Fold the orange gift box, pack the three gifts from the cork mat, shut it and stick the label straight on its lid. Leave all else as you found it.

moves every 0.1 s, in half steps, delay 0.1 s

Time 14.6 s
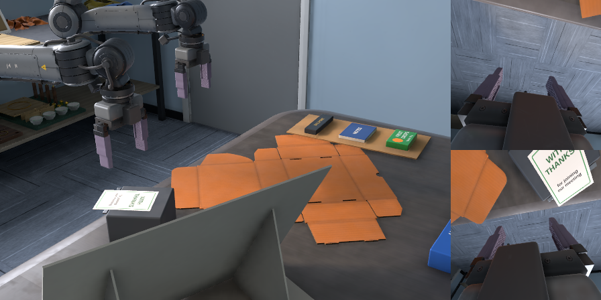C525 R442627522500600500441500419094e354577544 L474627625500600500441500419094e387578647

hold
B500503499
B501512495
B503525489
B504537484
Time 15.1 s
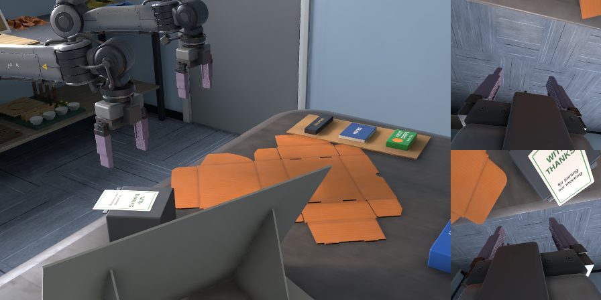C525 R443627523500600500440500420094e355577546 L476627626500600500440500420094e389578649

B505546480
B506553477
B507559475
B507561474
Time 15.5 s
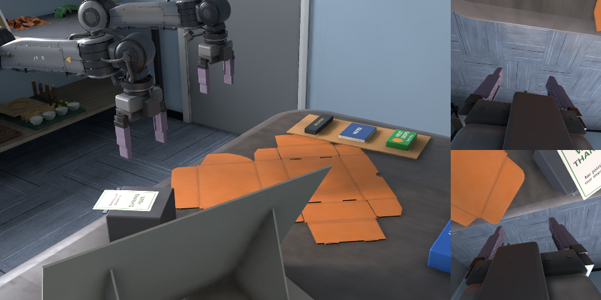C525 R453627534500600500435500424094e365577561 L493627635500600500435500424094e405578661

B507561474
B507559474
B506554476
B505548479
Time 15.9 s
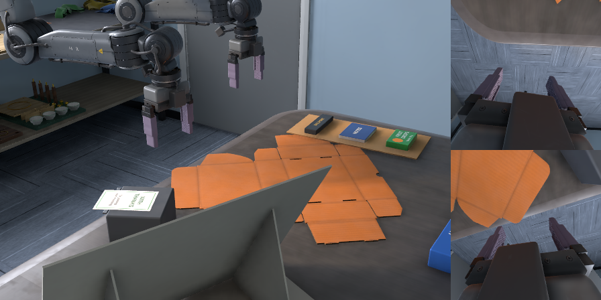C525 R466627547500600500429500430094e381577580 L514627644500600500429500430094e429578677

B505539484
B504528488
B502516493
hold
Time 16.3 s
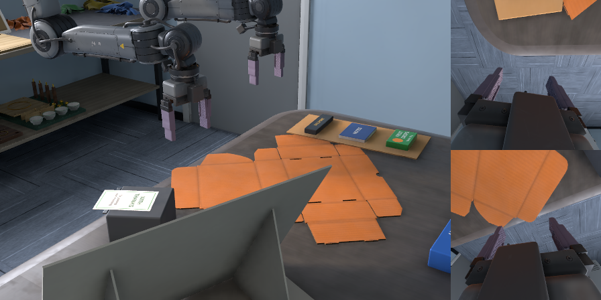C525 R475627554500600500426500433094e392577592 L527627649500600500426500433094e445578687

hold
hold
hold
hold
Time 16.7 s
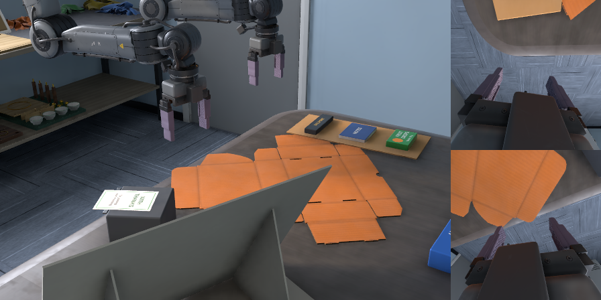C525 R474627553500600500426500433094e393577593 L526627648500600500426500433094e446578687

hold
hold
R498508499500506500486 L495504477498504499500
R498518499501514498500 L490508453494508498500
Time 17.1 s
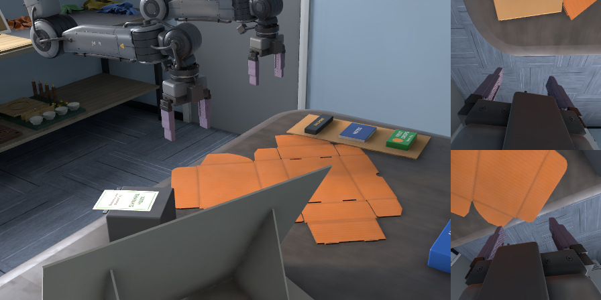C525 R474628554500600500425500433094e393577593 L527627648500600500426500433094e446578687

R496522499501516498500 L487512424490514497500
R494520498500518500500 L483516404489518494500
R496520499500518500500 L480516395489518494500
R498522499501518498500 L480516393489520496500
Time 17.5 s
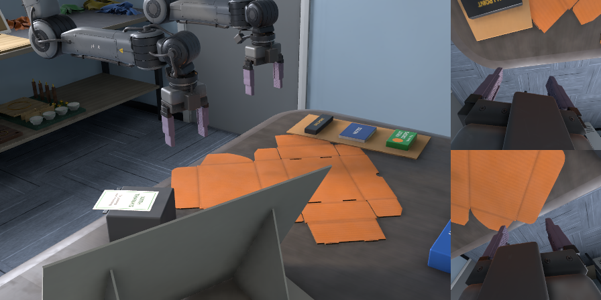C525 R473632553501600500417501444080e392577593 L523630630503600493418498442094e449579687

R498522499501518498500 L479518390487520496500
R496522499501516498500 L479518390487520496500
R496522501501518498500 L478516392487520496500
R496522501501518498500 L480516393487520494500
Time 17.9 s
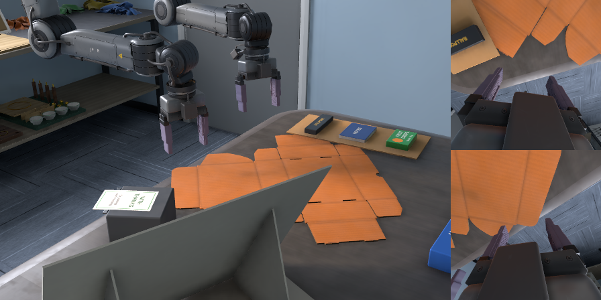C525 R473637553502600501410502456080e391577594 L519634605504599484410497456094e457580684

R496522499501518498500 L478516392487520494500
R496522499501518498500 L478516392487518496500
R496522499500518500500 L479516390487518496500
R496522499500516500500 L479516390487520496500
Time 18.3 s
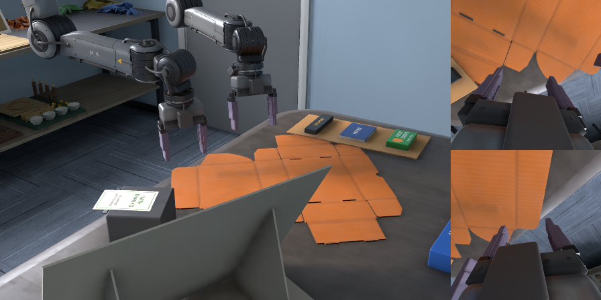C525 R472642553503600501405503469080e390578595 L514638581505597474405497470094e467579676

R498520499501516498500 L480514393487520496500
R496522501501518498500 L479514396487518496500
R496522501501518498500 L482520419489516496500
R496522499501516498500 L488524441490514497500
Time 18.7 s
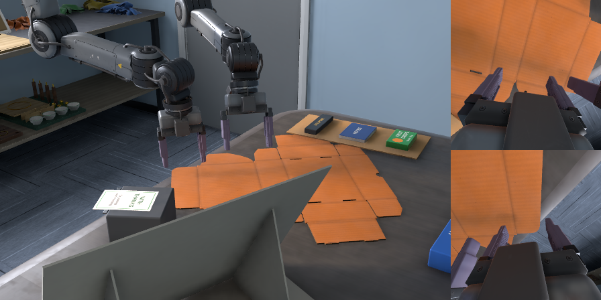C525 R471647553504600501402504482080e391578596 L509642559504594465401498484094e474576662

R498518499500514500500 L493534468490512497500
R497514501500512500500 L497538489492510498500
R499508502 L500526500
R500504500500502500500 L502508501
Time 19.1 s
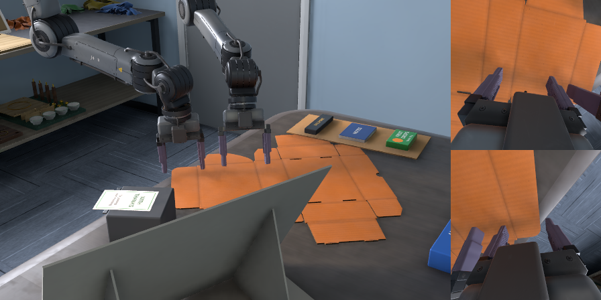C525 R470651553505600501400505492080e391578597 L508650553503592460400500493094e477574656

R501500498
hold
hold
Re492502493
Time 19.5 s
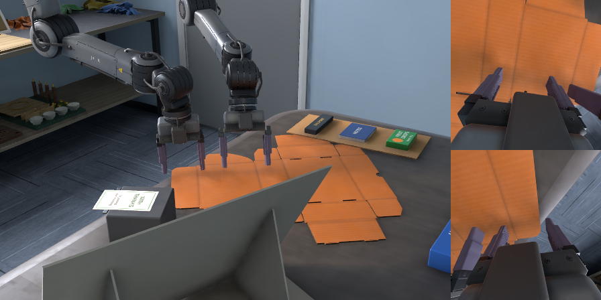C525 R470651553505600501400505492080e391578597 L508650553503591460400500493094e478574656

hold
Re490500484
Re488500479 L500500500
Re492498480
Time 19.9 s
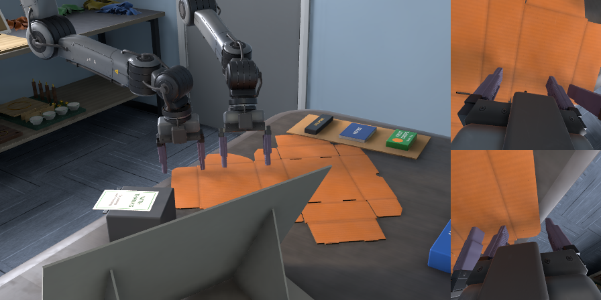C525 R470651553504600500400504492080e390578595 L508650553503591460400500492094e478574656

Re495498482
R501502498 L503504497
R504508493e505496485 L509514492
R508512490 L511520491
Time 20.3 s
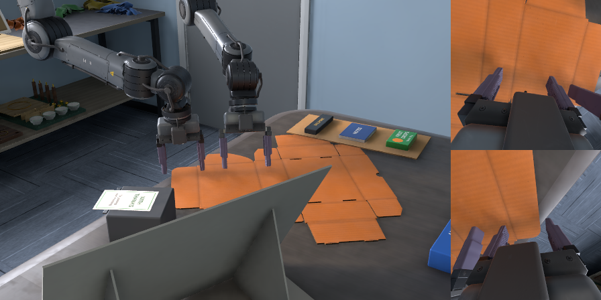C525 R470652553504600500400504492080e389578591 L508651552503591460400500493094e478574656

R506512489 L508518494
R501512496 L501516503
R500514500 L496520511
R504510501 L496524513
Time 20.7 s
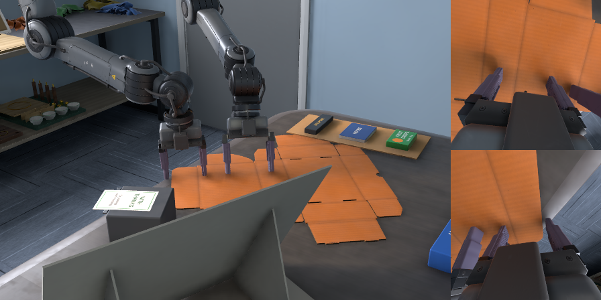C525 R472655551504600501400504492080e391576588 L510653551503591459400500492094e480572653

R510506501 L496526513
R516506503499500497500 L494526513
R522506505 L489526513
R522500505 L486526512
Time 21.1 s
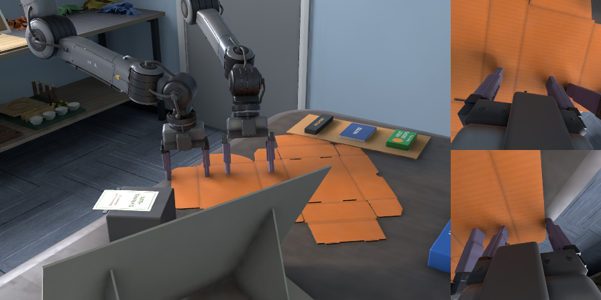C525 R473655551503600500400503493080e392576587 L510653551503591458400500492094e479572653

R520490504
R518480504
R520470504500500494500
R522464505501500490500
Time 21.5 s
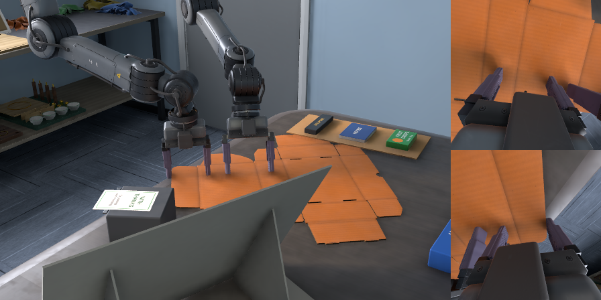C525 R473653551503600500400503493082e393576587 L510653551503591458400500492094e479572654

R523464506502500482500
R517470506500500479500
R499490504501500492500
R484510503499500502500
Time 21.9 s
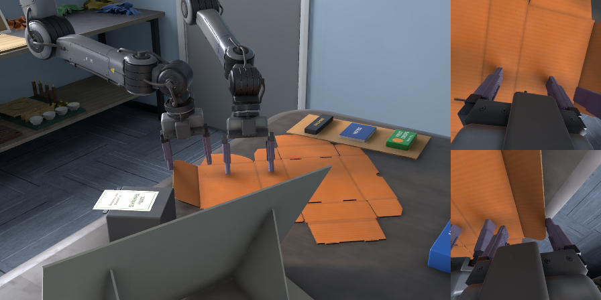C525 R475647551510599501401510493081e390577591 L510653551503591458400500492094e479572654

R480522502499500504500
R480528502501500503500
R489528501501500503500
R497524503
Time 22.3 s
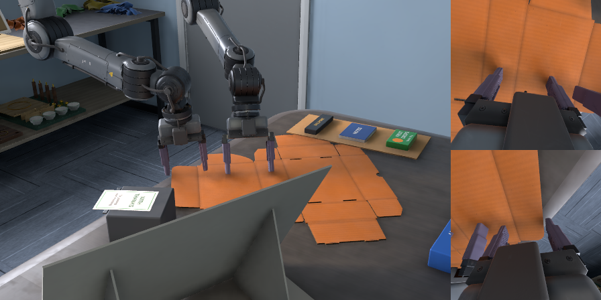C525 R472652551508600501401508493080e389577590 L510653551503591458400500492094e479572654

R505510504499500496500
R509496505501500490500
R507486504502500482500
R511478506503500472500
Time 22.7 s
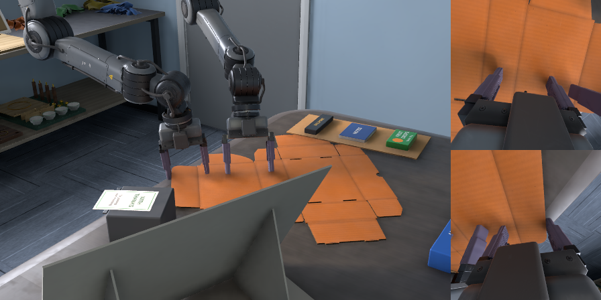C525 R473653551512599501401512493081e389577590 L510653551503591458400500492094e479572654

R513474504502500467500
R515472505503500465500e478506537
R517472506501500465500e481504532
R520474504502500463500e485504527
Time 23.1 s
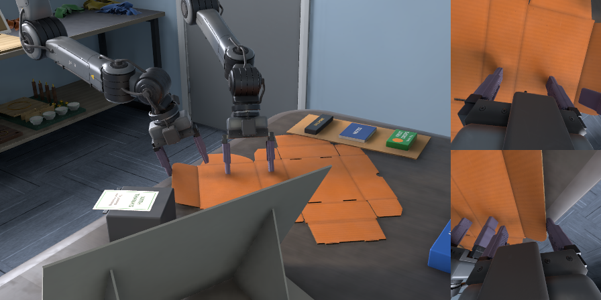C525 R474648551534594503406534494082e384579598 L510653551503591458400500492094e479572654

R523476506502500461500
R530476505501500465500
R532476506501500471500
R523482506503500478460
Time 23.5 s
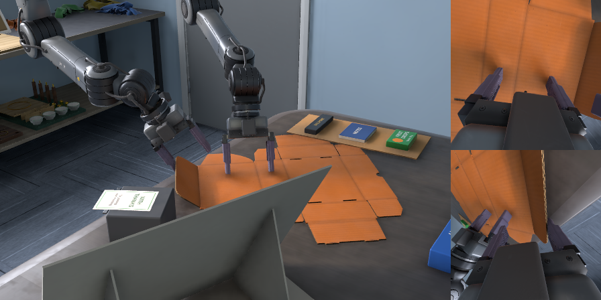C525 R477643551555583504417555494081e381580603 L510653551503591458400500492094e479573654

R505496504502500486460
R491506503500500494460
R482512503
R480514502
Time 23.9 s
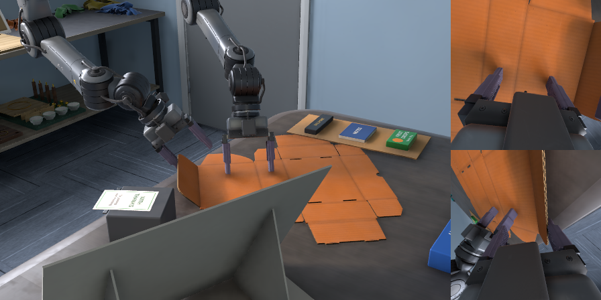C525 R478643551562579504422562494074e381580605 L510653551503591458400500492094e479573654

R480514502500500500460
R482512503500500500460
R482512503502500501462
R482510503
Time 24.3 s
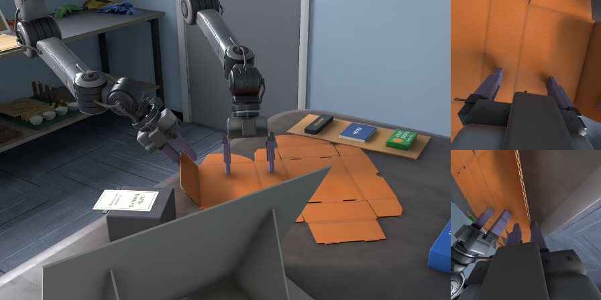C525 R474646551562579504422562494016e378580605 L510653551503591458400500492094e479573654

R491504503500500500500
R497500503
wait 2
R499500504499500502500 L485498514504506499486
R499498504501500504500 L487470515506510500500
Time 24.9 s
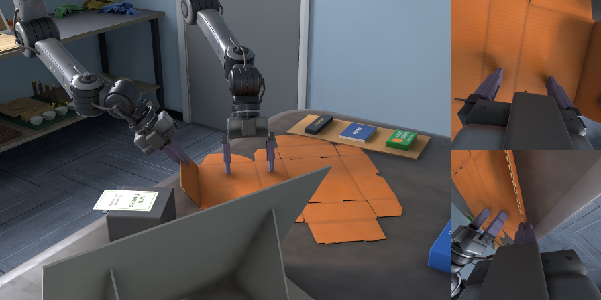C525 R473647551562579505422562494002e377580605 L510653551503591458400500492094e479573654

R499500502501500504500 L503448516506512500500
R503502499500500506500 L520446521507512498500
R503502499500500506500 L534468545507514498500
R501500503500500506500 L549490569507516498500
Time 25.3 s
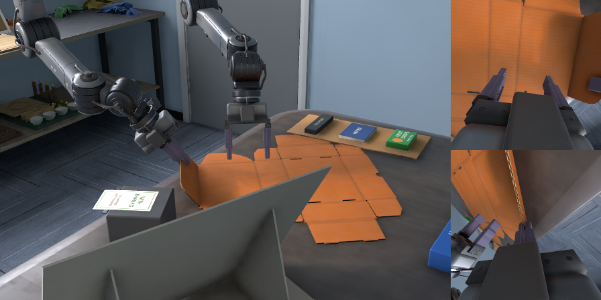C525 R473646551560580504420560494002e378580605 L510644555501593463400501501080e479574657

R501502503500500506500 L562498581507516498500
R501502503500500506500 L565500584507516498500
L567502585509516499500
R502502501501500504500 L566502587509516499500
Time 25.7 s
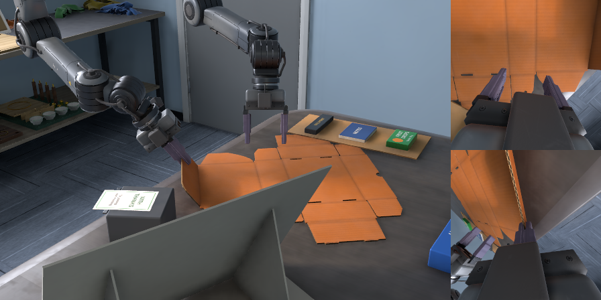C525 R473646551557582504418557494002e378580604 L523643572498595467401502513080e482576665

R502502501500500506500 L565500586507516498500
R502500501500500506500 L565502586509516499500
R502500501500500506500 L567502585509516499500
L565500584507516498500
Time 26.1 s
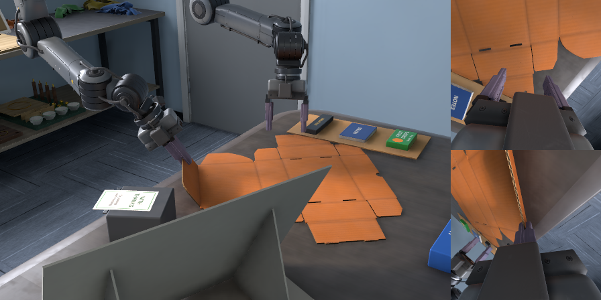C525 R473646551554584504416554494002e379580604 L537643591495596474403502526080e487575670

R502502501501500504500 L565500586509516499500
R502502501500500506500 L567500585509516499500
R502500501500500506500 L568500583509516499500e544482519
R502500501500500506500 L565500586509518499500e546480521
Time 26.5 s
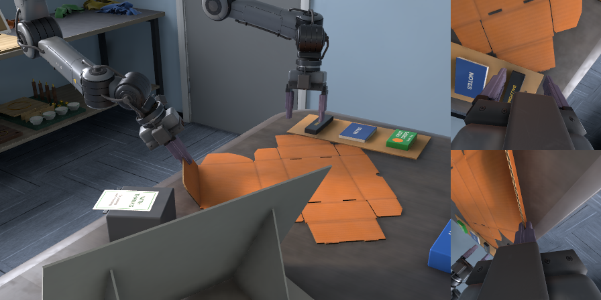C525 R474646551551586504415552494002e379580603 L552643610494598480408502538080e496573674

L562502581506516500500e548478526
R502502501501500504500 L559504576507514498500
R502500501500500506500 L542514553505510497500
R502500501500500506500 L524526531503506499500
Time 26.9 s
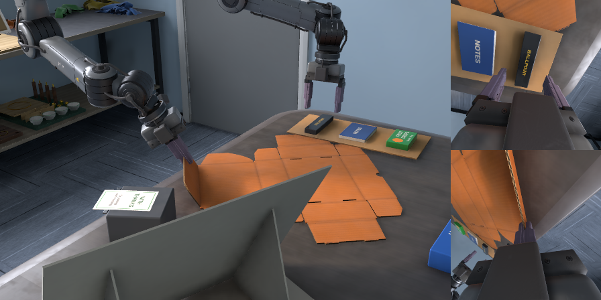C525 R474646551549587503413549494002e380579603 L566643628493599487413500550080e507568679

L510534514
R502502501501500504500 L504538506
R502500501500500506500 L499538502
R500500500500500506500 L500532500
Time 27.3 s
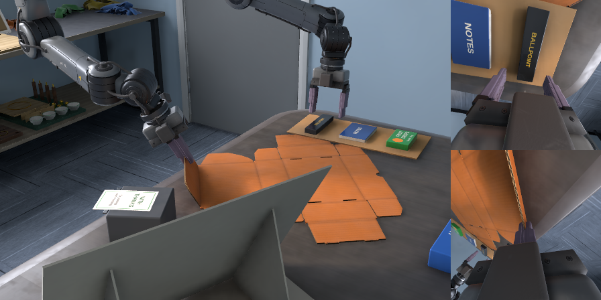C525 R474646551546589503412546493002e381579602 L570650633493599488415500552080e510566682

R489500494 L501520498
R500500500500500500500 L500500500500500500500
hold
hold
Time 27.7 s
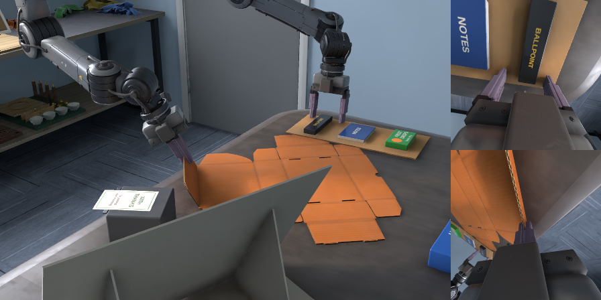C525 R474645551545589503411545493002e381579602 L570654633492599488414500552080e511565682

hold
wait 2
L500504500
R502502501501500503500 L500508500
R490504497
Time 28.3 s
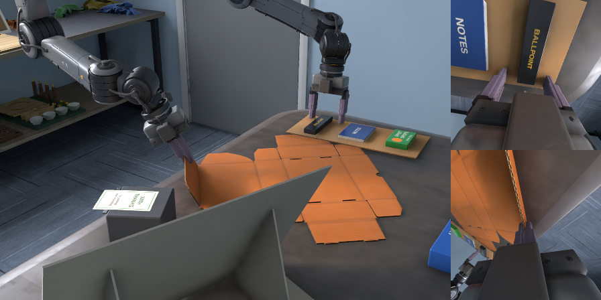C525 R474645551544590503411545493002e381579602 L570654633493599488415500552080e511565682

R478502491
R466502487 L499508502
R463502486
R465502484
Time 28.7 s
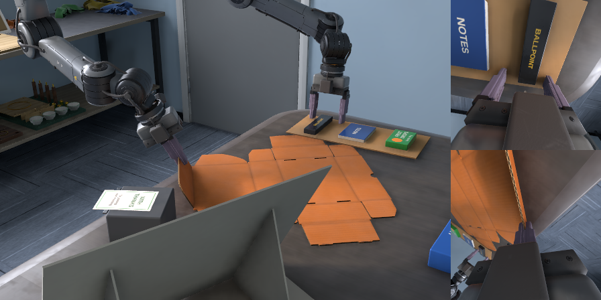C525 R470645549545589504411545493002e380579602 L570654633493599488415500552080e511565682

R468502483
R468502483 L499508504
R467500485499500502500
R466500487499492502500
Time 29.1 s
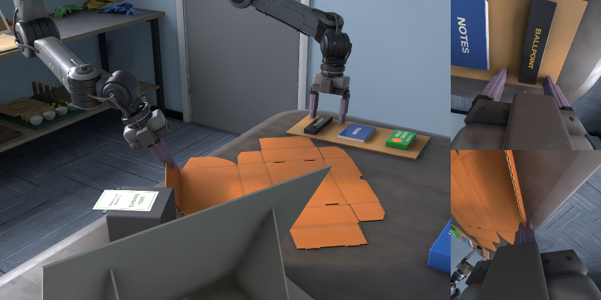C525 R463646546545589504411545493002e378580603 L570654633493599488415500552080e511565682

R463502490499484502500
R465502497501480504500
R468502500501476503500
R468502500499476502500
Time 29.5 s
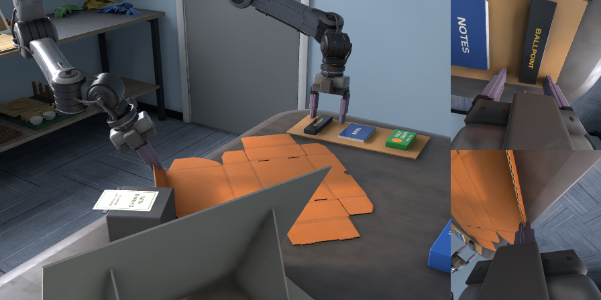C525 R455646544543590510413545480002e378580600 L570654633493599488415500552080e511565682

R468500496499478502500
R470502496501482496500
R472504495503486490500
R475504498506488487500
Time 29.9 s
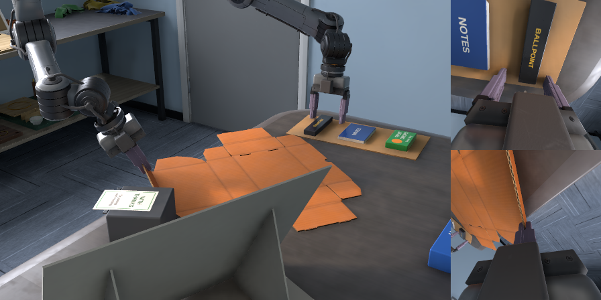C525 R449646543545588516417547470002e378579597 L570654633493599488415500552080e511565682

R481504500507490484500
R482506503508492482500e473498472
R484506503508492482500e463496465
R482506503507490484500e466494462
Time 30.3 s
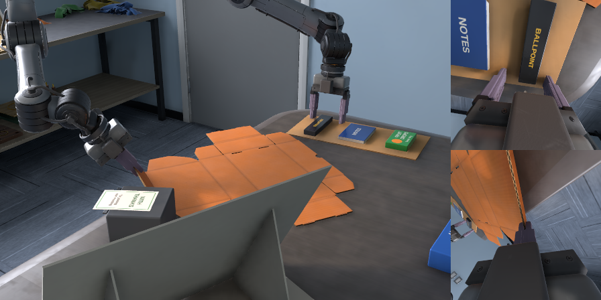C525 R445647543555580523426560468002e374579592 L570654633493599488415500552080e511565682

R484506505507490484500e469492460 L497504503
R484506503509490484500e471492459 L497490503
R482506503509492484500e473490460 L497472503
R484506503510492482500e478486459 L502462501
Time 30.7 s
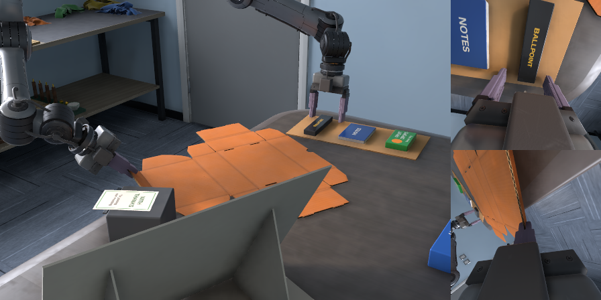C525 R441648543564570532438572468002e367578584 L570652633492599488415500552080e511566682

R486506504509492484500e484486459 L502466501
R491504501505496491500e492490474 L500480500
Re497496491
hold
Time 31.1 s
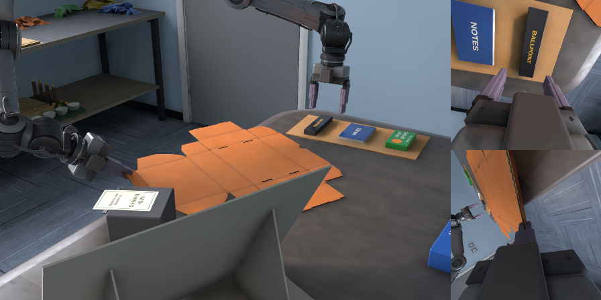C525 R439649544569561538446579470002e364575576 L570646633493599488415500552080e510566682

hold
R500500500499498502522
hold
R500502500500500500500
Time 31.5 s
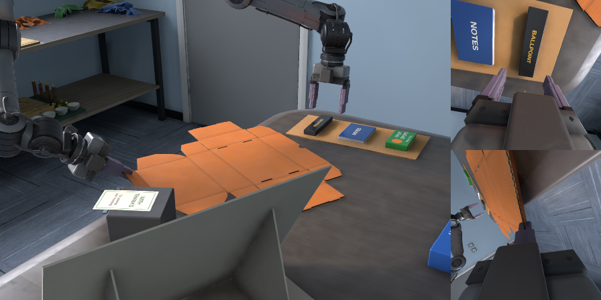C525 R439648544569562539446579470002e363575576 L570646633493599488415500552080e510566682

hold
hold
hold
hold
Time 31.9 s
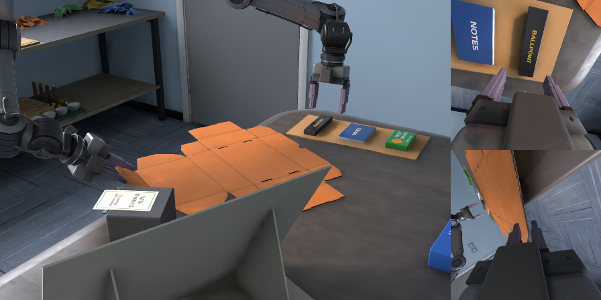C525 R439649544569561539446579470024e364575576 L570646633493599488415500552080e510566682

hold
R497496497
R484484491499500502500e476496496
R470470484496500505500e454492491 L499498497500498500500
R471466484495500509500e451490495 L490490486502490501500
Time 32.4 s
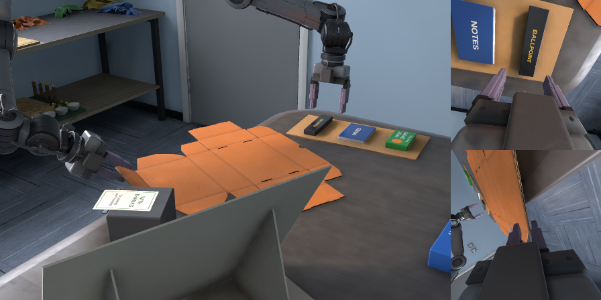C525 R436646542568563538445578469024e361575575 L570646633493599488414500552080e510566682

R482466490494500513500e457490497 L481482475504480501500
R497466497489500520500e463490496 L479480468504474501500
R505464504485500527540e471488493 L475484467504472501500
R513468506484500530540e482488484 L472494464504472501500
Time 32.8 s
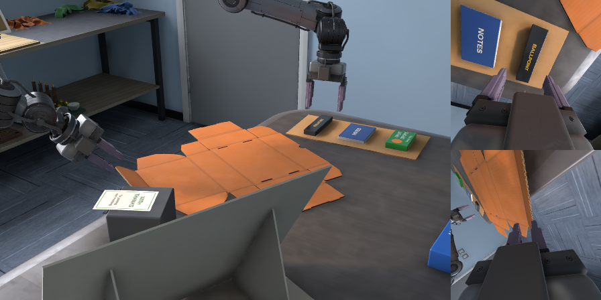C525 R433638541559574533436567464024e351572575 L566642628494599489407498537080e506568679

R520476509482500528540e492488474 L471500461504470501500
R541484516483500520540e503490472 L469500458504470501500
R562492524485502514540e516492470 L469500460504472501500
R578502532486502512540e537500478 L471502461504472501500
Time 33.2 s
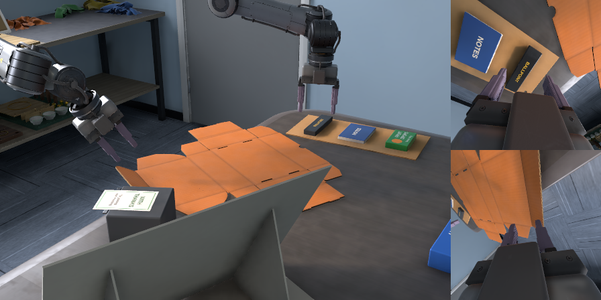C525 R440634544544587522424549457047e349570570 L559642619495599491401496515080e499571673

R586508534484502512540e559512494 L473502462504470501500
R591510536484504512500 L471502461504470501500
R589510537483504513500 L471500461504472501500
R589508535481502513500 L469502460506472502500
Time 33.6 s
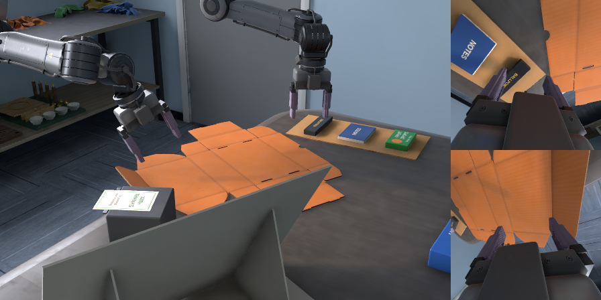C525 R462636552534594508418534453094e366573568 L552642609496600493401495489080e492573669

R589508535481502513500e583510523 L469502458504472501500
R588508535481504513500 L469500458504472501500
R589510537484504512500 L470502463504470501500
R586514534484502512500 L471504461504470501500
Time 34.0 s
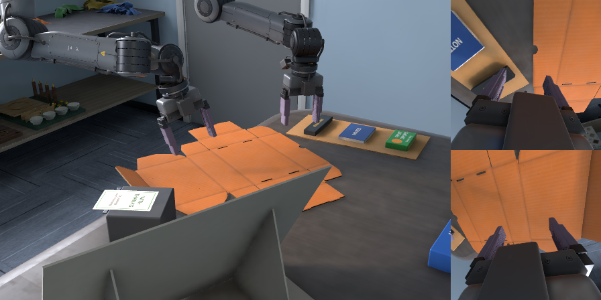C525 R480638560526597496415521452094e381574571 L545643601496600496405495470080e490573666

R580522532482502511500 L472506464504474501500
R570538531482502511500 L474516470502480501500
R558550529484504512500 L478528478502488501500
R543546522489502509500 L483534488
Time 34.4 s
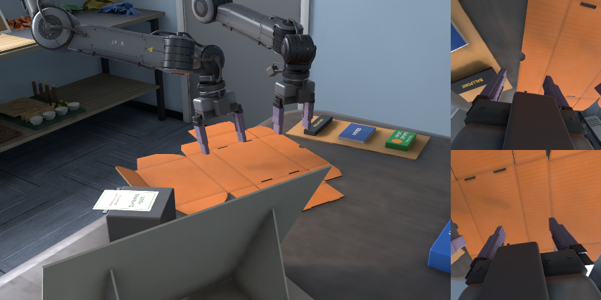C525 R497644567516597483413506451094e401569572 L539646594496600497412495453080e488573663

R529534514492502506500 L490530492
R511520506 L493518496
R503506503 L496506499
hold
